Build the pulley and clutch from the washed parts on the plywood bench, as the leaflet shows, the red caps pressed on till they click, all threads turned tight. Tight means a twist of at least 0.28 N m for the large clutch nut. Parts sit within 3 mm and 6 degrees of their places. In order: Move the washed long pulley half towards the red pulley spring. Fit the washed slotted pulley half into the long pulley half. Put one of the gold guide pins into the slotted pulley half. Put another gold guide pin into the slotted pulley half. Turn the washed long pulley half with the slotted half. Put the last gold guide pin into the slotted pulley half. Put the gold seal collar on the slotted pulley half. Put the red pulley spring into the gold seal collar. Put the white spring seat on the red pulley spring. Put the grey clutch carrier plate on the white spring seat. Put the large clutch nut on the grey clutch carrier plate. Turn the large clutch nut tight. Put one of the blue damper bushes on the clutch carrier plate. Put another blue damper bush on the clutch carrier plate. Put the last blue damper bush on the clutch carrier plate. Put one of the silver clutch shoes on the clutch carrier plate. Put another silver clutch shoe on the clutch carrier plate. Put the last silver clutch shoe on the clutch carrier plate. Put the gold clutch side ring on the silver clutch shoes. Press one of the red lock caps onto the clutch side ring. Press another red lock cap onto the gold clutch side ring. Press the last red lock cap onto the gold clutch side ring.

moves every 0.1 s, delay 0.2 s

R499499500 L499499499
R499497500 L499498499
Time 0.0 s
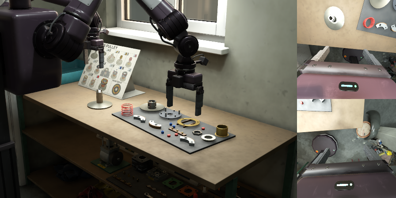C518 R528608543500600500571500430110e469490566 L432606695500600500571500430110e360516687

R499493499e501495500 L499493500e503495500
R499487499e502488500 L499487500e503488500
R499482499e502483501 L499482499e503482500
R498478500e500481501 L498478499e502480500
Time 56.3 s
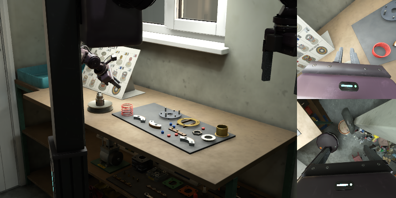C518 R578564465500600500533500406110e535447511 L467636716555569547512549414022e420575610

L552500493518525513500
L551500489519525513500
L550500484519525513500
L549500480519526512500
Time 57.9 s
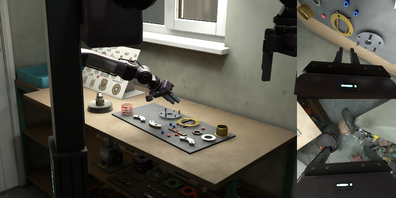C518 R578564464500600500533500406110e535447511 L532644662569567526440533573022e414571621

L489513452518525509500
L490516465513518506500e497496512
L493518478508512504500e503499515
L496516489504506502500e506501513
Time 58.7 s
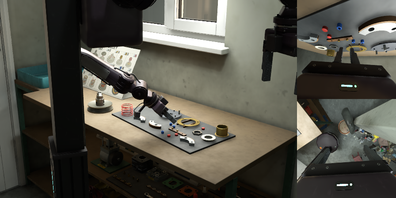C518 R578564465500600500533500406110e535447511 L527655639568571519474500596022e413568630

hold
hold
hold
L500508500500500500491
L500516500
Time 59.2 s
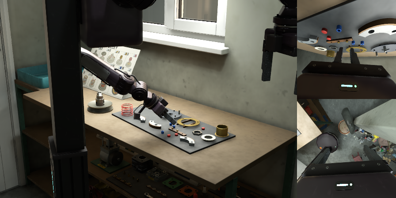C518 R578564464500600500533500406110e535447511 L527656639568571519474500596022e414568631

L500515499
L499510499e506503505
L499505500e505501509
L499503501e504499508
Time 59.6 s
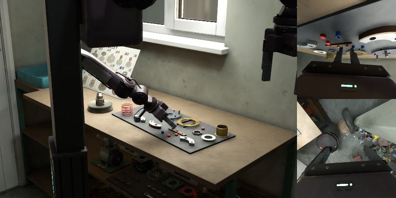C518 R578564464500600500533500406110e535447511 L527662639568571519474500596020e417570631

hold
hold
L499501501500500500500
hold
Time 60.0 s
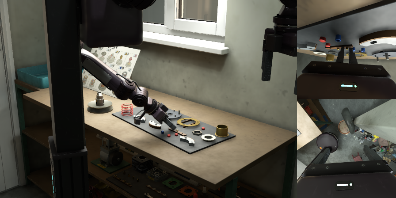C518 R578564464500600500533500406110e535447511 L527663639568571519474500596013e418570633

hold
L498499501
L498497501
L499496500
hold
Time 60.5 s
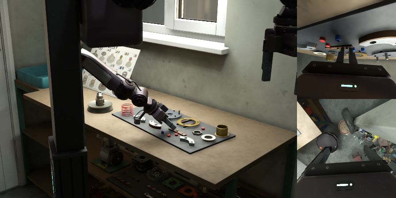C518 R578564464500600500533500406110e535447511 L527662639568571519474500596013e417570633

hold
L499499500500500500487
hold
hold
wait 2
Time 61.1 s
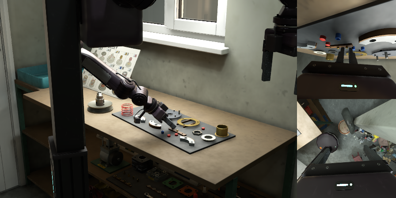C518 R578564464500600500533500406110e535447511 L527662639568571519474500596013e417569634

hold
hold
hold
L499498500
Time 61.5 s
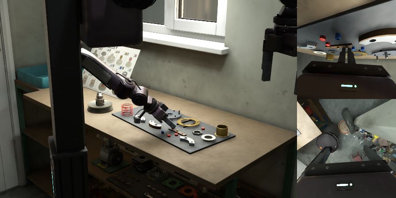C518 R578564464500600500533500406110e535447511 L527662639568571519474500596006e417569634

hold
L499497500
L499496500
L499495500
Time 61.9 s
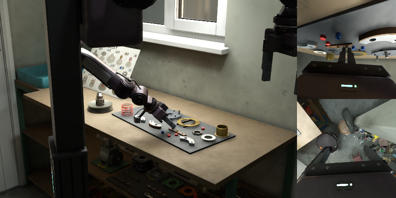C518 R578564464500600500533500406110e535447511 L527661639568571519474500596006e417569634

L499493500
L499490500
L499492500
L500495500
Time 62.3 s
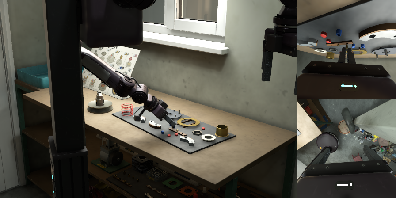C518 R578564464500600500533500406110e535447511 L527658639568571519474500596006e415568635

hold
L499499500
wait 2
L498482502499499499500
L498467504499497499500
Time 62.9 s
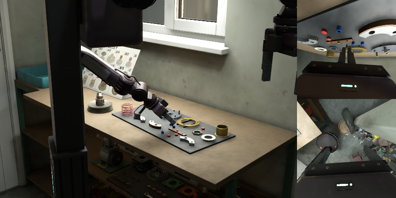C518 R578564464500600500533500406110e535447511 L527657639568571519474500596006e415568635

L497473508498494500500
L495485513497490500500
L492493522495483499500e494501487
L489497530493477498500e496505481
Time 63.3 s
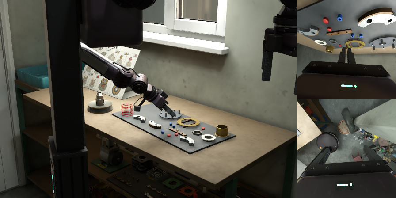C518 R578564464500600500533500406110e535447511 L526647641567571521467502594006e411564637

L486498536491471497500
L484499540490467497500
L483499541490466496500
L482499540491466495500e508511475
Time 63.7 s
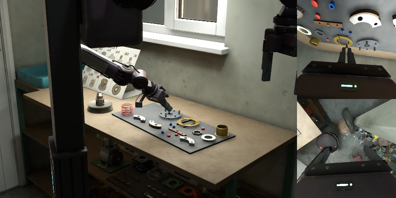C518 R578564464500600500533500406110e535447511 L522645655558573537435515575006e409566628

L480499538492465493500e511512473
L479499536493465492500e514513475
L478499535495465491500e517513478
L478499534496465490500e520513481
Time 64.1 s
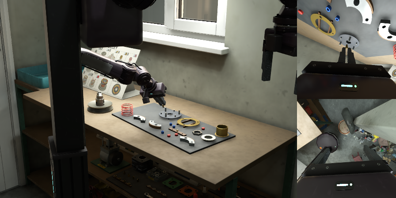C518 R578564465500600500533500406110e535447511 L514645673541575553409529529006e413571617

L477499532496465489500e523512482
L476499530497465488500
L475498528499465487500
L475498526500465487500
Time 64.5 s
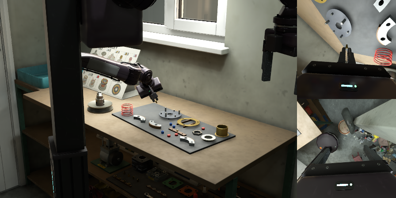C518 R578564464500600500533500406110e535447511 L504645687521574564413545477006e422576609

L475498524501465486500
L475498523502465485500
L474498521504466485500
L474498519505466485500
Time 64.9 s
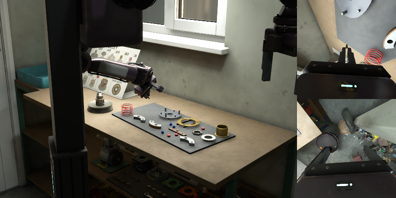C518 R578564464500600500533500406110e535447511 L494644699500572570448560439006e434580605

L475498517505465484500
L475498515507465484500
L475499512508466484500
L476499510509466484500
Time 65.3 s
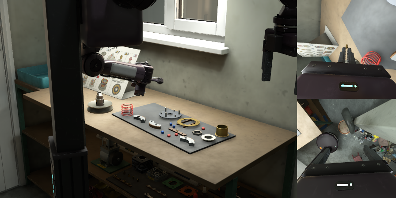C518 R578564464500600500533500406110e535447511 L483644707480569570501571430006e446582604

L476498509510466484500
L476498508511466484500
L478499505512466484500
L479499504513466484500
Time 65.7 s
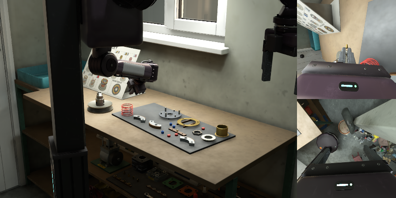C518 R578564464500600500533500406110e535447511 L472643711462567564551573454006e458583607

L479499502514466485500
L480499500514466485500
L482498499515466486500
L483498498516466487500
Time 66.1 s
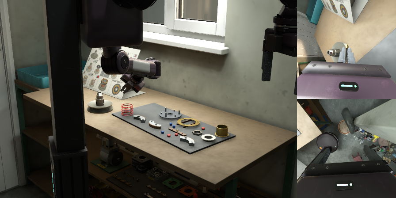C518 R578564465500600500533500406110e535447511 L463643713447566553579561504006e469581612

L484499497517466487500
L485499496518466487500
L487500495518466488500e528488516
L487501494517467489500e533484516
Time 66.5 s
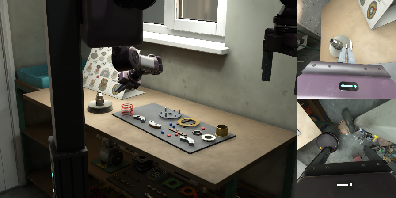C518 R578564465500600500533500406110e535447511 L456643712436566539573537557006e478579618

L489505494515471490500e524486517
L489508495513475492500e512492517
L490511497509482495500
L492514499505490497500
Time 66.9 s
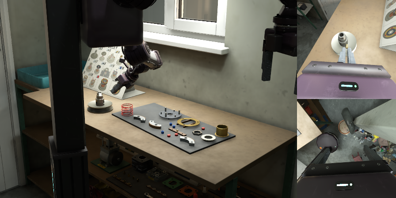C518 R578564465500600500533500406110e535447511 L451644709432569524541509591006e488573625

L494511500503496498500
L496507500
L498503500
L499500500500500500500
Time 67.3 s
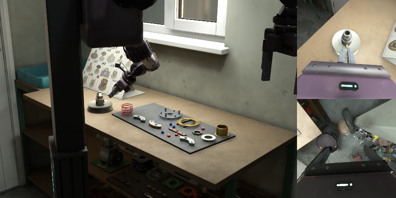C518 R578564465500600500533500406110e535447511 L448650709432571519528500596006e487573628

hold
hold
L497509501500498500500
L495518502500495500500
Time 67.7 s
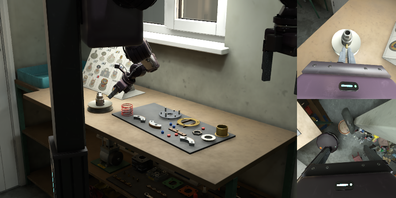C518 R578564465500600500533500406110e535447511 L448650709432571519528500596006e487573628

L494517502500496499500
L493510502500498499500
L492505501
L491501501500499500500
